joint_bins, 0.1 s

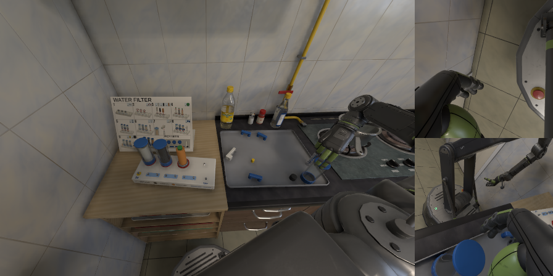R joints 86 100 -97 69 120 -107 -134, 200 -608 982, 0 0 -100, -25 97 0, 75, tips 15 2 124, 24 92 126, 6 92 126, -10 40 66, -22 39 60. L joints 24 29 -123 60 58 -36 104, 27 256 487, -76 -24 -61, -39 -59 71, 96, tips 15 12 123, 21 -106 124, 4 -106 125, -13 -107 122, -28 -104 102. Torso joints 467. Base. Head -25 45. Camera 94 -37 1439, 64 -30 -71, -42 -91 0

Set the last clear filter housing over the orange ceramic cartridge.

127 128 126 125 128 129 124 199 128 128 128 128 128 128 128 128 128 128 128 128 128 128 128 128 128 128 128 128 128 128 255 128 128 128 128 128 128 128 128 128 128 128 128 128 128 128 128 128 128 128 128 128
